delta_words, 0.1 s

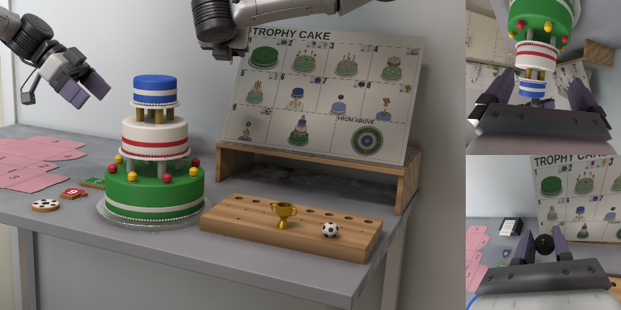R 3 126 1313, 21 38 90, 97 0 -22, 33. L -285 234 1286, 75 64 -17, 22 0 98, 94. Base. Camera 465, 1 26 96, 100 -4 0

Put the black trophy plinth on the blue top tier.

R left 57 up 10 near 27 ccw 6 close 5 L right 0 B500500500
